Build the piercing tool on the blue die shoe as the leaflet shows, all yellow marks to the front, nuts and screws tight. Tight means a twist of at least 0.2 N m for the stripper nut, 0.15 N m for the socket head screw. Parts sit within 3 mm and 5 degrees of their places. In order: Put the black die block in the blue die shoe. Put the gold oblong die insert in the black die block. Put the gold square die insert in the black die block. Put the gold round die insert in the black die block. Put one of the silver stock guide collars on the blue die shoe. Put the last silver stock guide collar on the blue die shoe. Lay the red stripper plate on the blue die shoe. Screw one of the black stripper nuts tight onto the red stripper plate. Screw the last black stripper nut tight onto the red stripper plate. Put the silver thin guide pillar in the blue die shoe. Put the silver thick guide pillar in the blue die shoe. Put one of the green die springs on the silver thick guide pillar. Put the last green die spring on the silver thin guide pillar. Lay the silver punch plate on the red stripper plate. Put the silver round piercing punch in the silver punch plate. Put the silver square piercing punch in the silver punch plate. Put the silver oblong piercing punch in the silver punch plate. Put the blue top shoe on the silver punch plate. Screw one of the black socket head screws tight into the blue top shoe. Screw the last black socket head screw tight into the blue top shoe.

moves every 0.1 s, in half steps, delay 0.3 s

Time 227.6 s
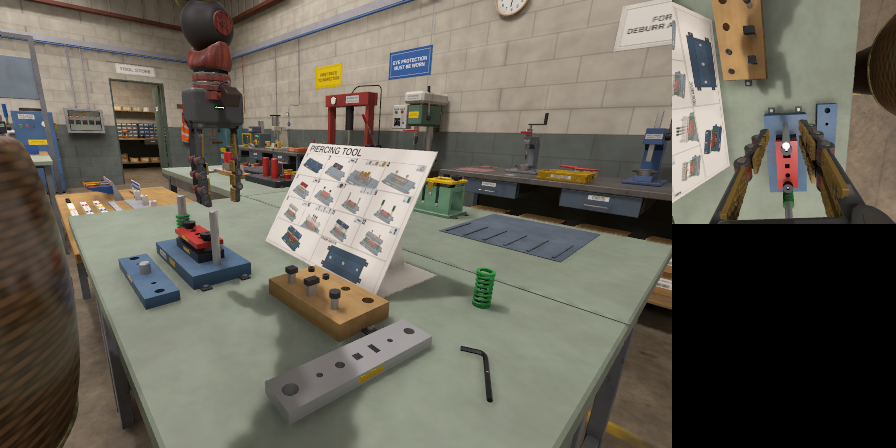C515 R448530404499600501425500434047e418370360

R617508446
R616508452
R620506460
R623506468
R624508475
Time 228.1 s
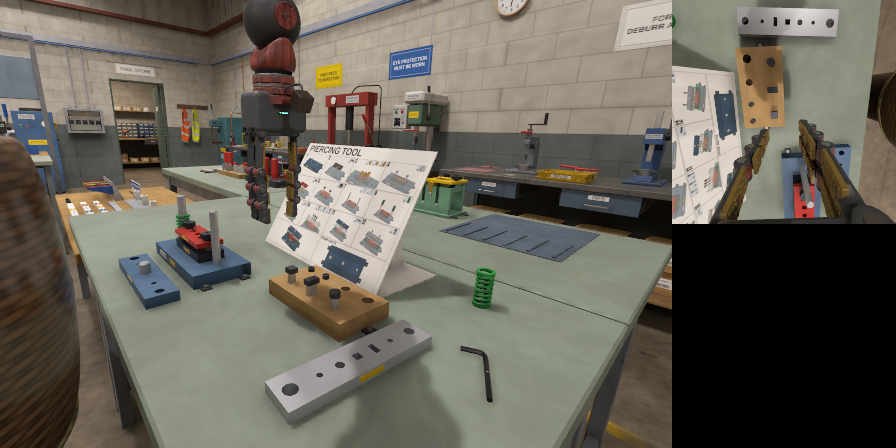C515 R478532388499600501425499434047e434373353

R623508481
R624506490
R625506497
R623508503
R623510507
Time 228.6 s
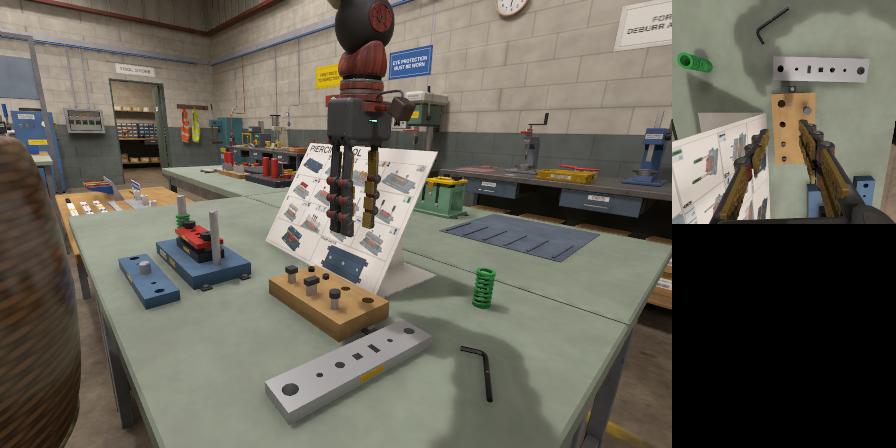C515 R511535382498600500425499434047e452382350

R623512514
R618516518
R609522521
R597528522
R575534519500500496500
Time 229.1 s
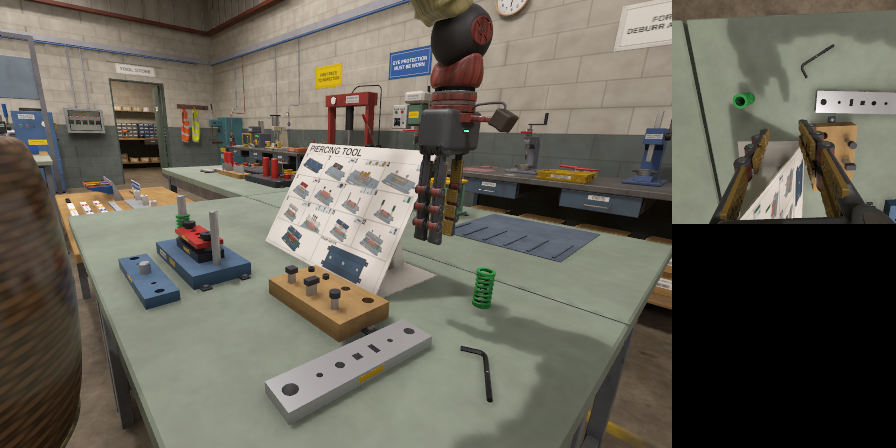C515 R546538384498600500425499434047e470398351

R548538514
R523532508
R507522503
R500510500
hold
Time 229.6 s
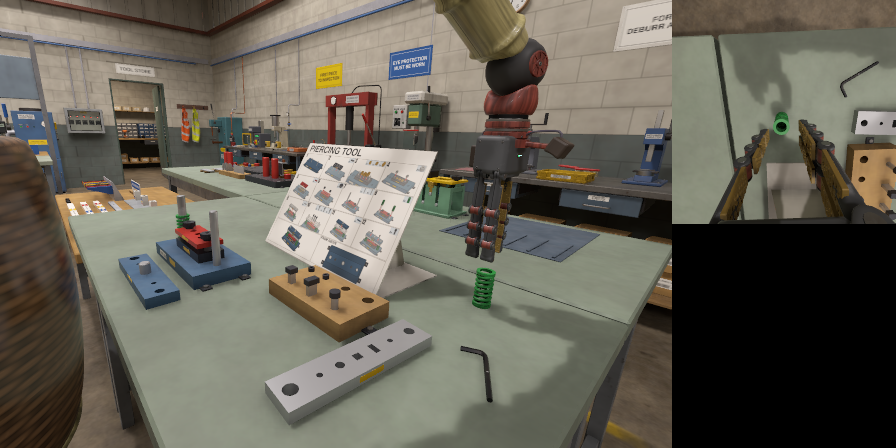C515 R567547389499600500425499434047e484420354

hold
hold
hold
R495496502
R493496501
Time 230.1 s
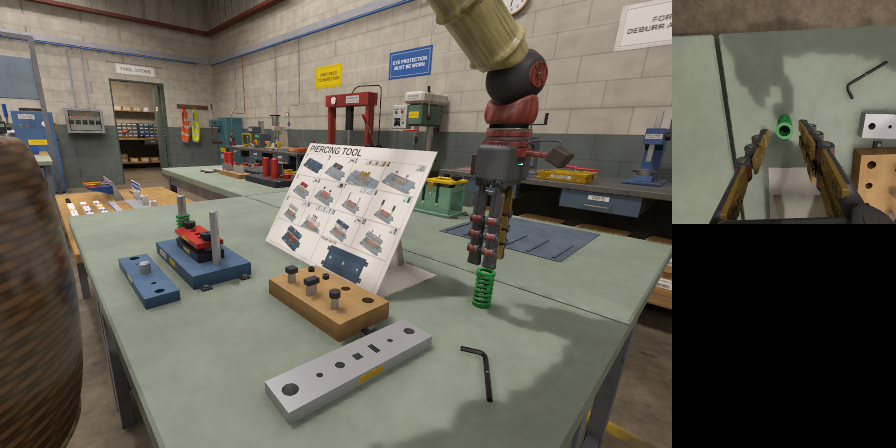C515 R567550389500600500425500434047e485423355

hold
hold
hold
R496512498
R496526498
R496532498
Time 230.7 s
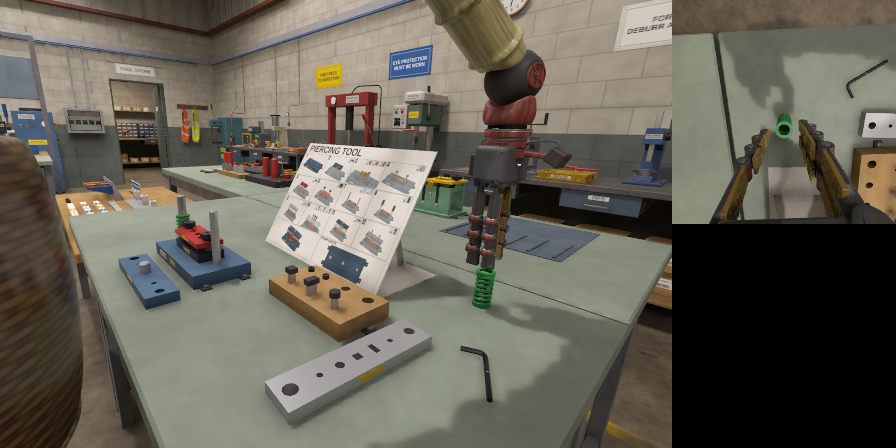C515 R567550390500600500425500434047e484423355

R498526499
R496522500
R496518500
R496508498
R496500498
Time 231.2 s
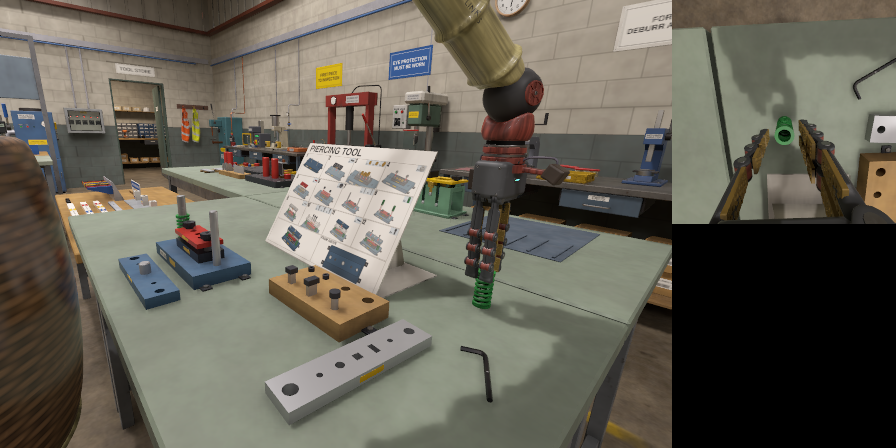C515 R567557390500600500425500434047e486428355

hold
R496496498500500500474
hold
hold
hold
hold
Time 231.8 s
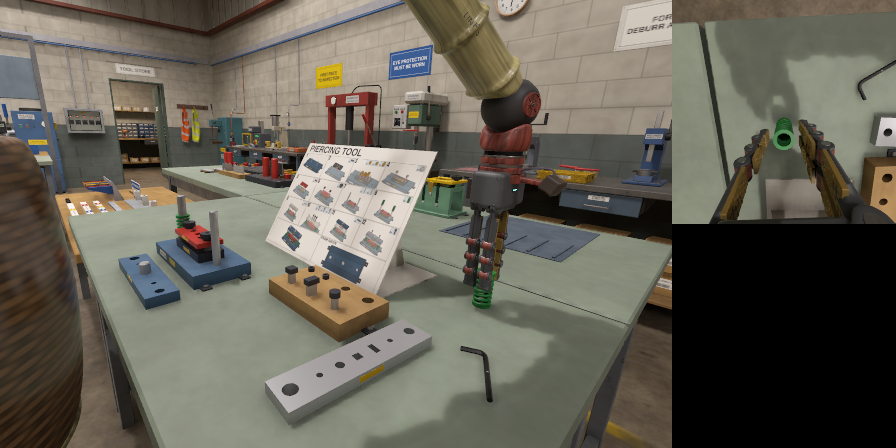C515 R567560390500600500425500434047e486430355

hold
hold
hold
hold
hold
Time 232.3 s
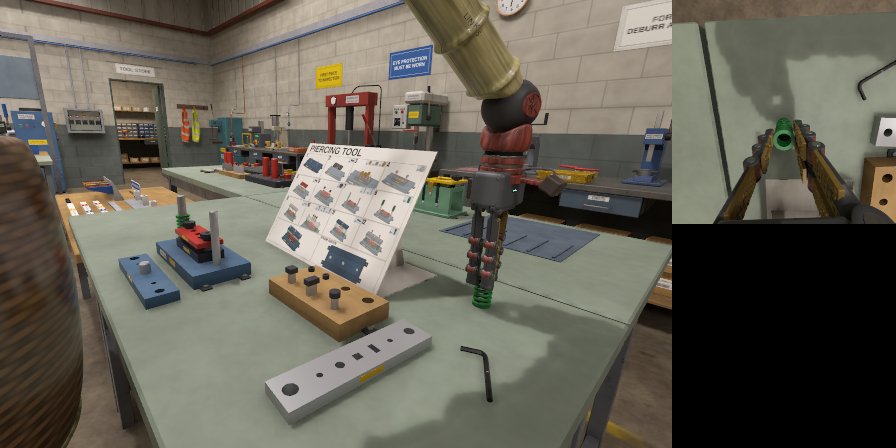C515 R567560390500600500425500434030e486430355

hold
hold
R496494498
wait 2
R496484500
R496470500
R488450497
R475436493
R451428488
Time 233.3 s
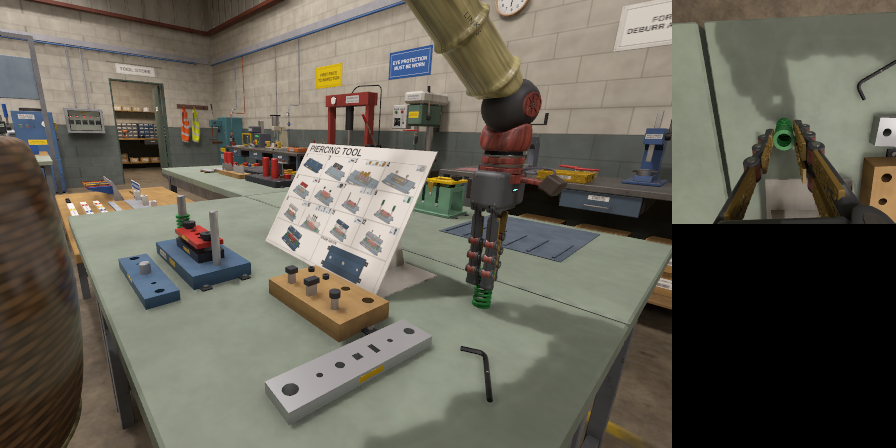C515 R567560389500600500425500434030e486429355

R426428484
R403434482
R388444482
R380454485
R378462489
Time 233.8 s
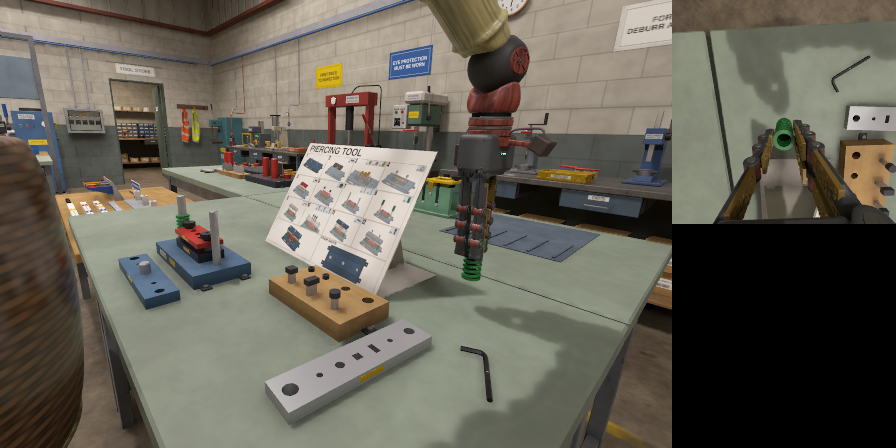C515 R557544387501600500425501434030e478410353

R378466495
R376468499
R376470505
R375470512
R377470519
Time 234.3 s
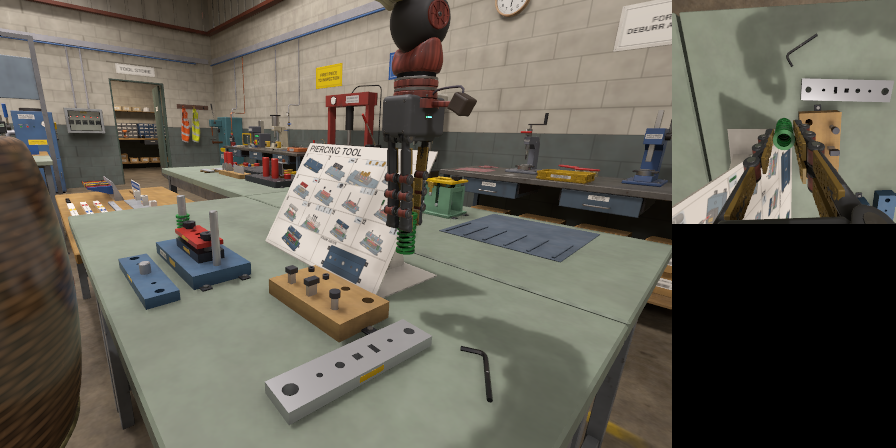C515 R526532384501600500425501434030e459387350

R377472523
R379472528
R379472533
R382472541
R384472546
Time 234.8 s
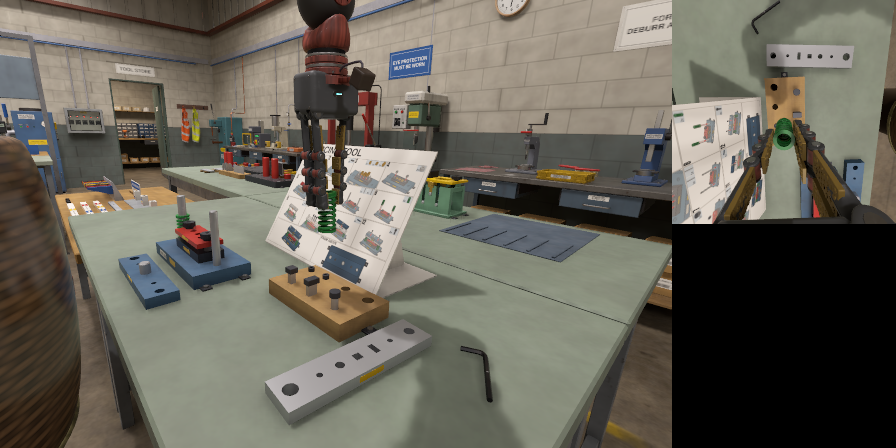C515 R493525388501600500425501434030e439373350

R385476551
R389480555
R397488556
R408496552
R432510542503500503500
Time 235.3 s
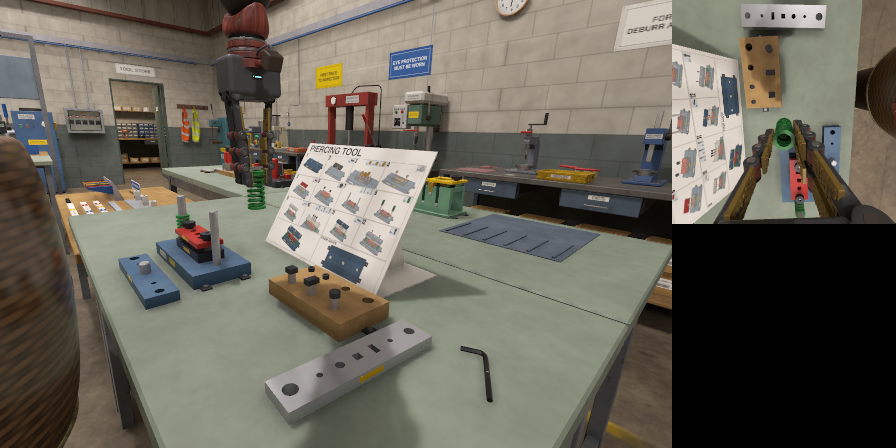C515 R462518399501600499425500434030e419365351

R454522530
R476526516
R492522503
R501510498
hold
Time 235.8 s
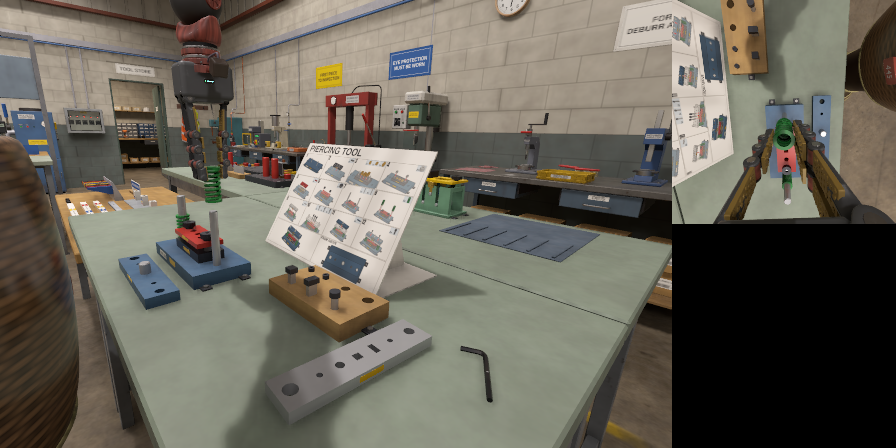C515 R440520411501600499425500434030e411365356

hold
hold
hold
hold
hold
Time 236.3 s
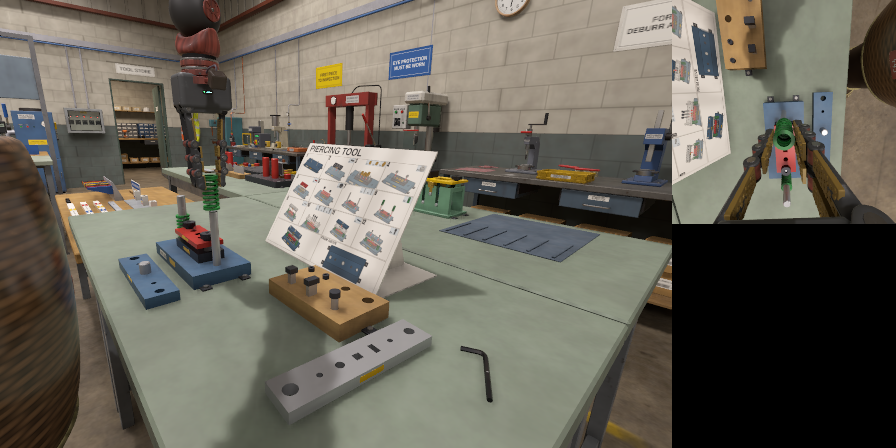C515 R439523412500600500425500434030e412367359

R504498495
R504498495
hold
hold
hold
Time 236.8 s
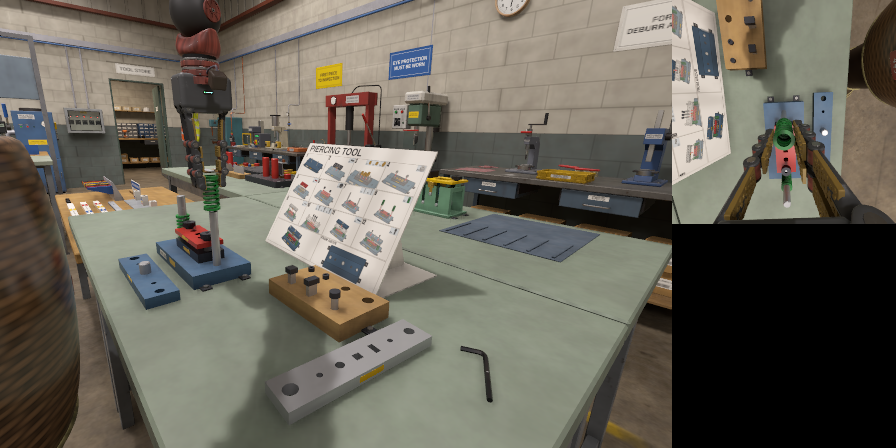C515 R439523412500600500425500434030e412367359

R501498498
R501500498
R501502498
R501502498
R501502498
hold
R502500496
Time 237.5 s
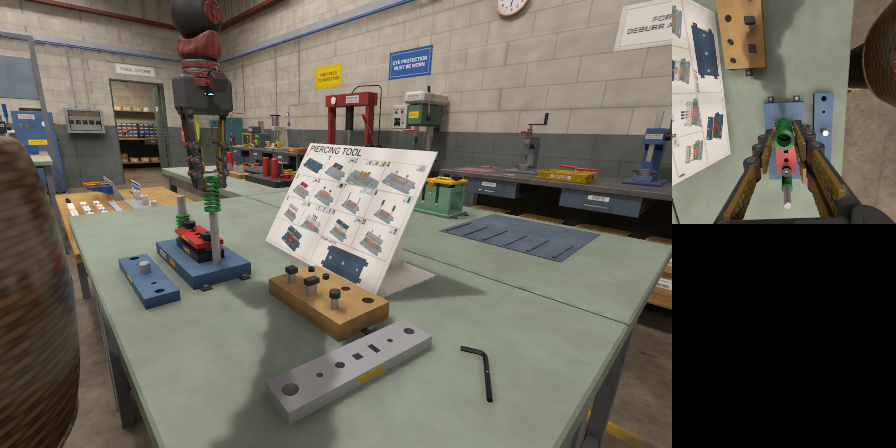C515 R440524412500600500425500434030e412367360

R502500496
R502502496
R501504498
R499504497
R499504497
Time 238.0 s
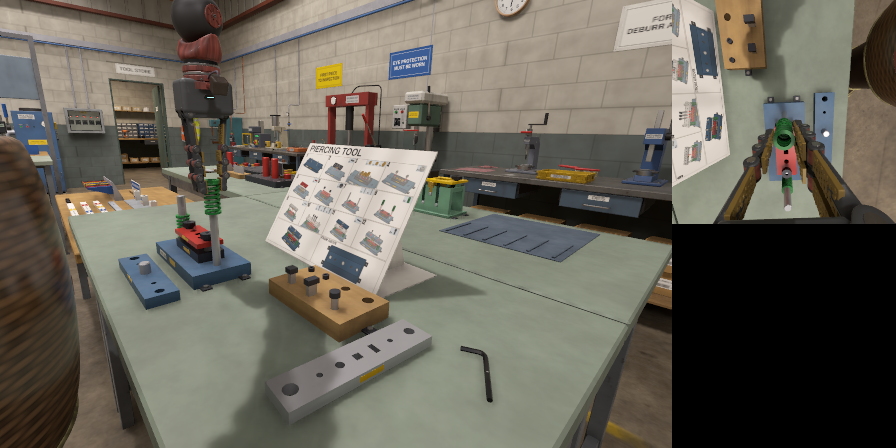C515 R440525412500600500425500434030e413368360

R500502496
hold
hold
hold
hold
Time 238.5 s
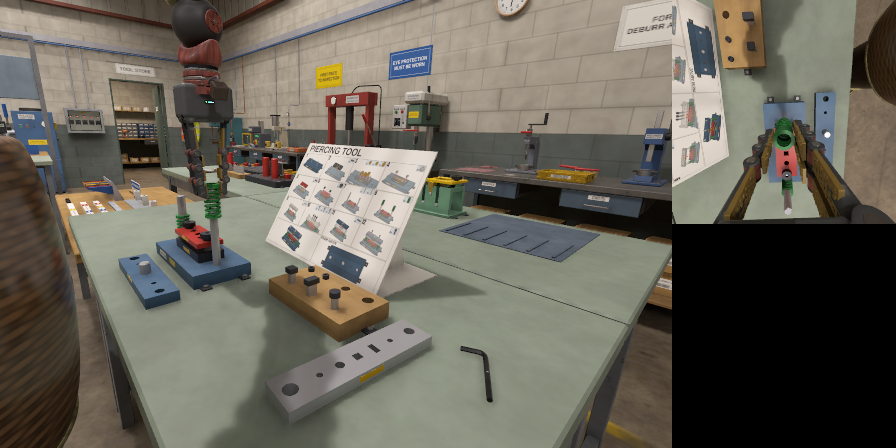C515 R440527412500600500425500434030e413369362

R501516498
R501538498
R501550498
R501552498
R500554496
R500554496
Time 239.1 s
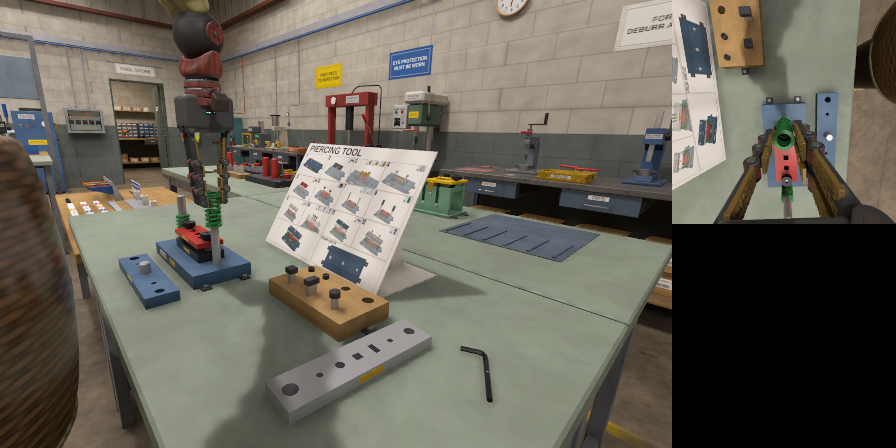C515 R440533412500600499425500434030e415372365

R502550496
R500548496
R500536496
R501520498
hold
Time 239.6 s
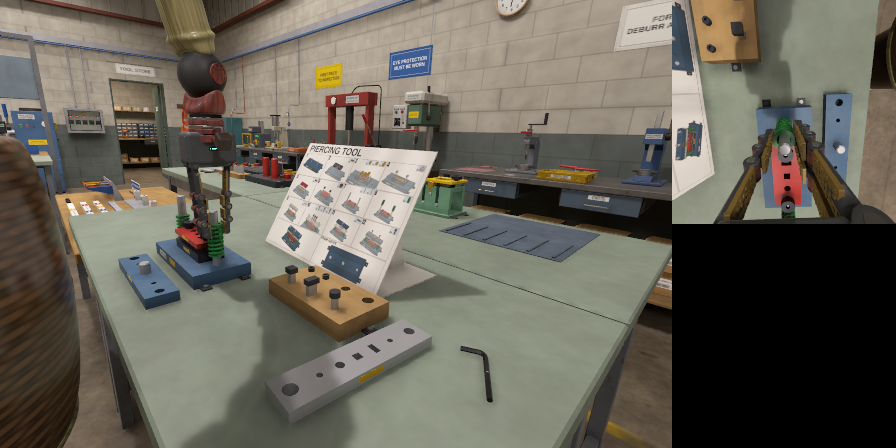C515 R440547412500600499425500434030e420382374

R500502496
hold
hold
R501498498
hold
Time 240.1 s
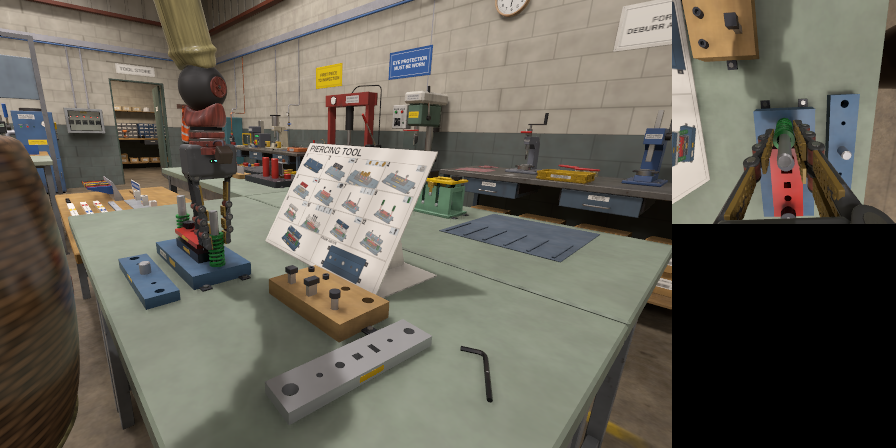C515 R440553412500600500425500434030e421386377

hold
hold
R500496496
hold
R501496498
R501496498
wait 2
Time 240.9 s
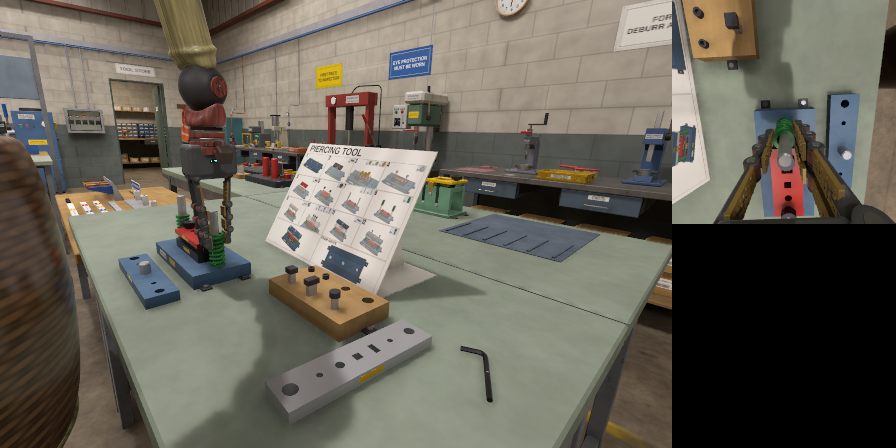C515 R440553412500600500425500434030e421386377

R500496496500500500511
hold
hold
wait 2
R501498498
hold
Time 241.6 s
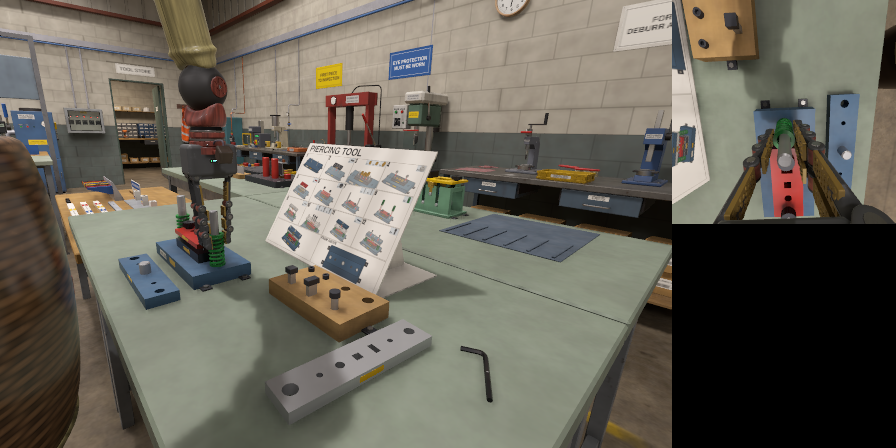C515 R440552412500600500425500434032e421386377

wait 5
R500496496
hold
hold
R500490496
R499480493500500500523
R501464494
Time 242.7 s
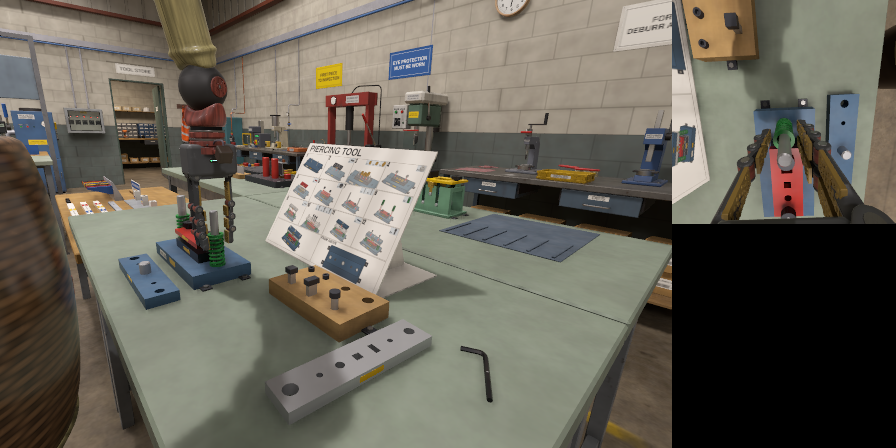C515 R440552412500600500425500434041e421386377

R503450488502504501500
R511452459500514500500
R523464427500526500500
R534482406500538500500
R542494396500546500500
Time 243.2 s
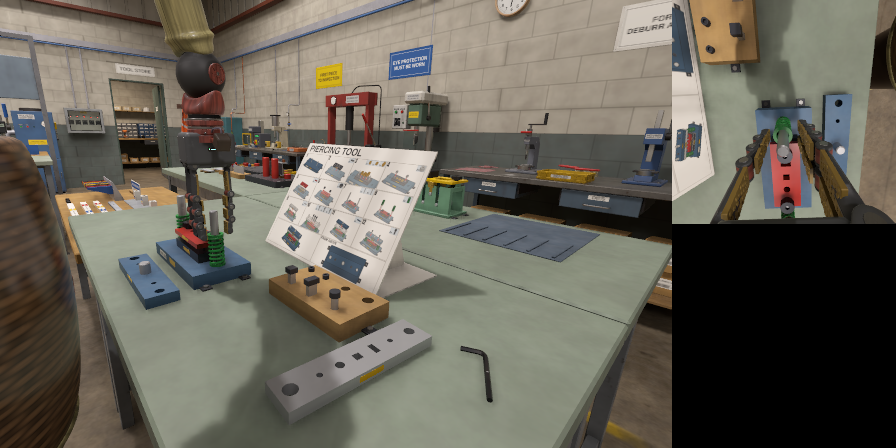C515 R440546411500600500424500435047e419381372

R550506395499552502500
R558510396497556501500
R566514402498560499500
R573516407498564499500
R578518410498566499500
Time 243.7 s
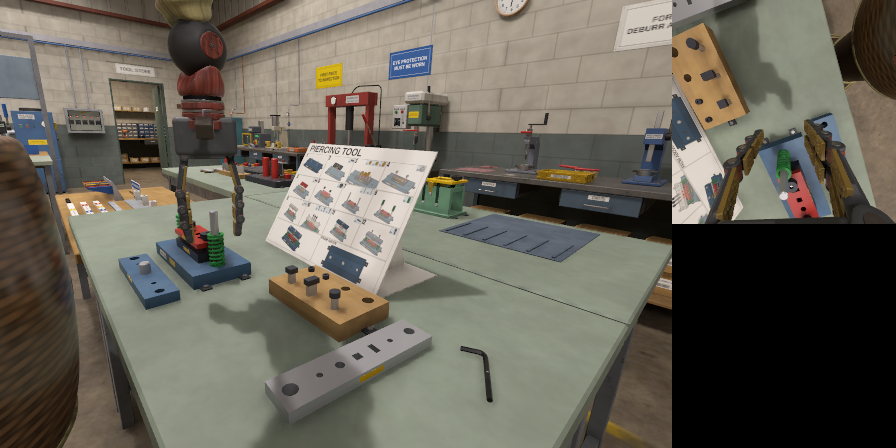C515 R449542387499600501406500466064e425375357

R586518417498564499500
R593518427499562497500
R598520433497562497500
R601522441496558498500
R602526450498554499500
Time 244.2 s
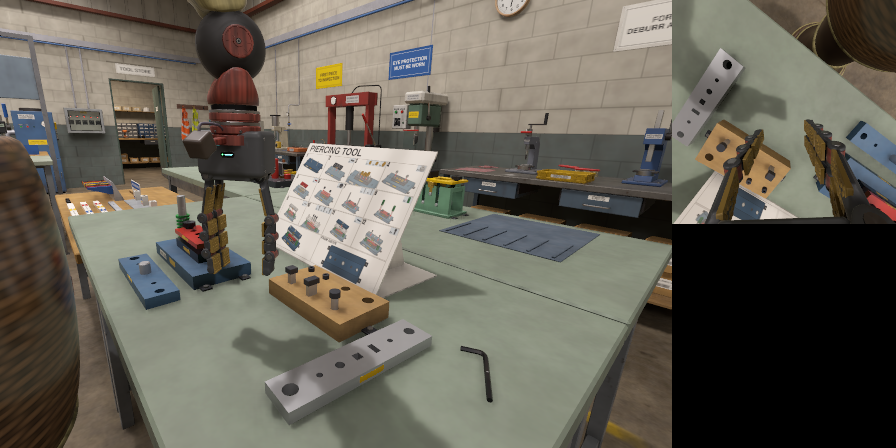C515 R467546365499600501402499519064e440378345

R599530462499546497500
R588532468499538497500
R570532480497528497500
R549532488499518497500
R527528494499510497500
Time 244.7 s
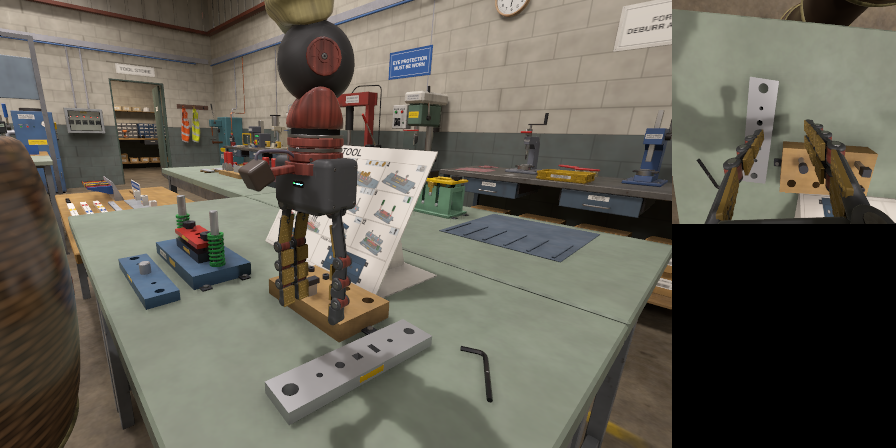C515 R496554349499600501428498569064e457388336

R510520498
R500510500
hold
hold
hold
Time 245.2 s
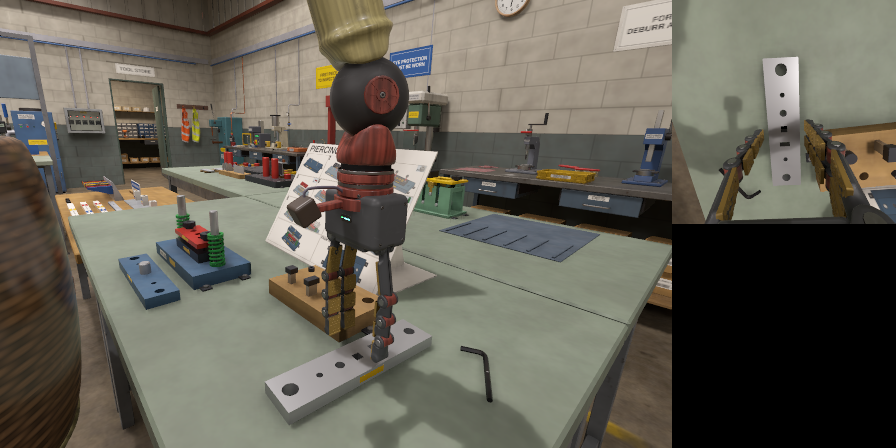C515 R508562346499600500440500580064e466397334

hold
hold
R495496502
hold
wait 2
R499512497
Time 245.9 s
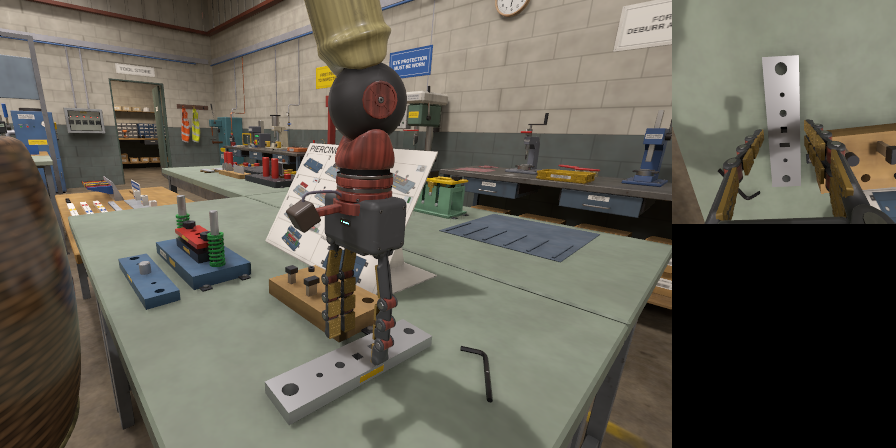C515 R508563346500600500440500580064e466397335

R500528496
R497532497
R498524499
R498510499
hold
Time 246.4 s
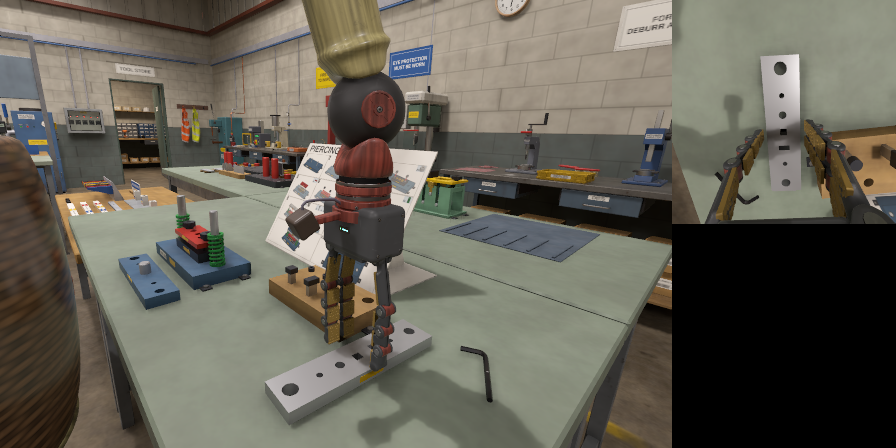C515 R508566346500600500439500580064e468400335

hold
R496496500500500500481
hold
hold
R498496499
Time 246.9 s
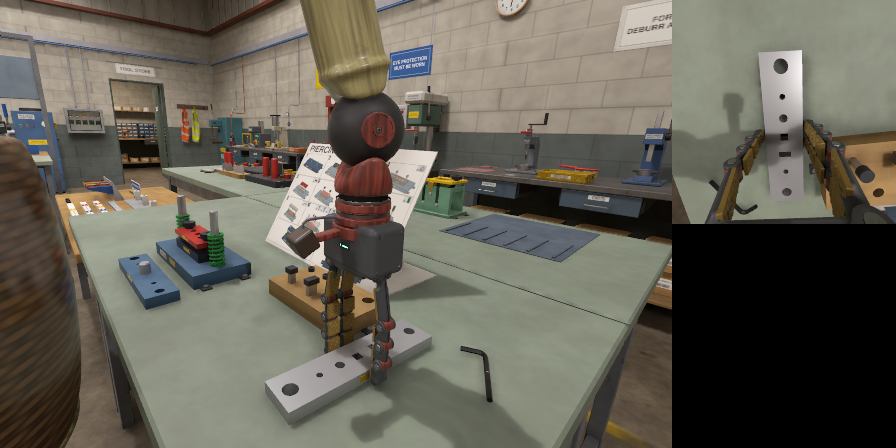C515 R508570346500600500439500580064e470403335

hold
hold
hold
hold
hold
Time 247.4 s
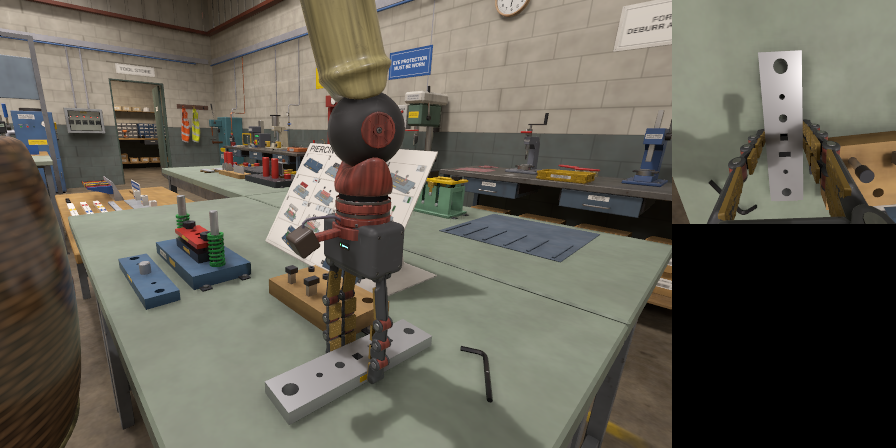C515 R508570346500600500439500580056e470403335

hold
R498486499
R496472498
R497448501
R495424507501502498500
R485398515501506498500
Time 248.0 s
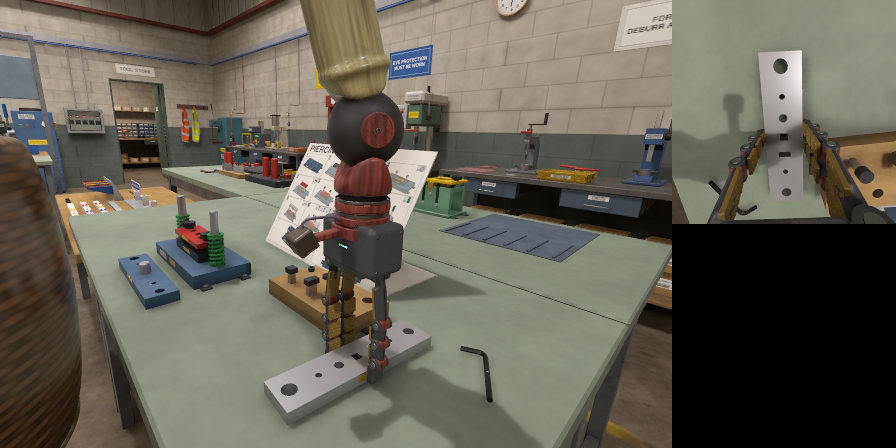C515 R508570346499600500439500580056e469403335

R474388526500510500500
R458394543500518500500
R442408558500524500500
R431422568500530500500
R426436577502534501500
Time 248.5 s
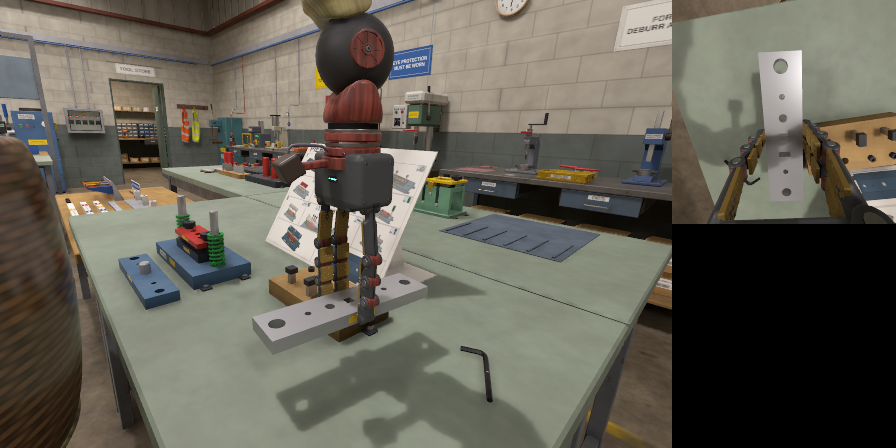C515 R504549350500600500445500583056e459387335

R420452581502538501500
R417460582502542501500
R414468583502544501500
R413472585504544502500
R413474587504546502500
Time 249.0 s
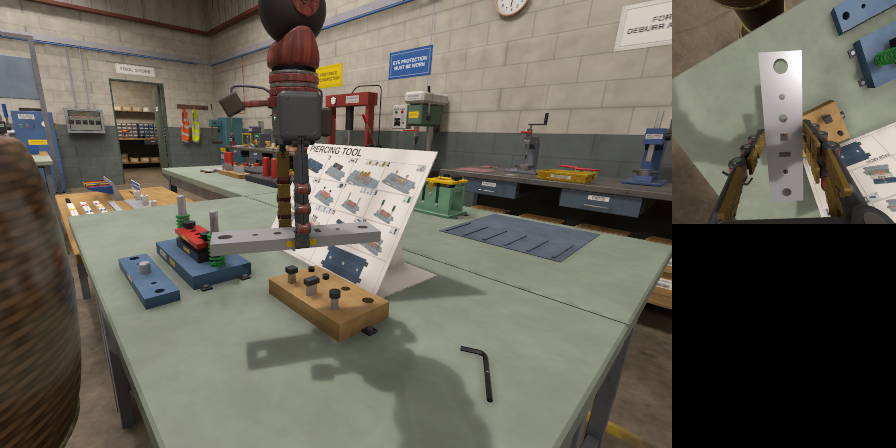C515 R484534370501600499475501597056e440374342

R413474587502546501500
R413472585502546501500
R415472585504546502500
R415474587504546502500
R415474585501544503500
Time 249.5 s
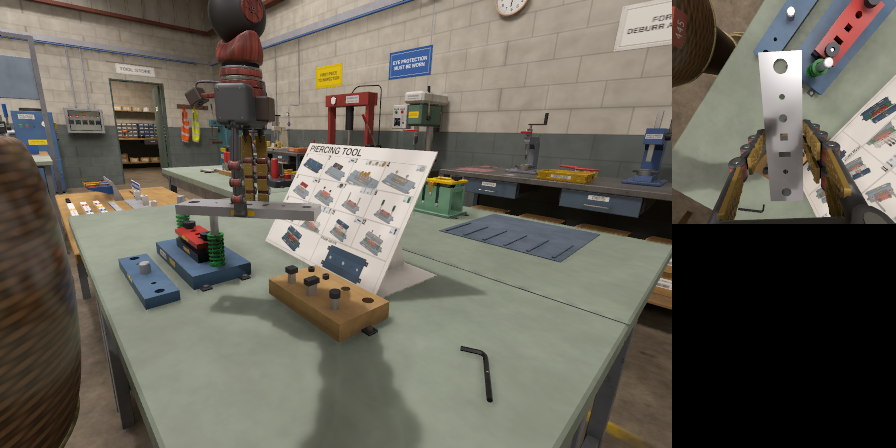C515 R463530390501600499515501599056e425369352

R415478585501542503500
R417482586502540501500
R421488582504536502500
R431496570504530502500
R447510551502522501500
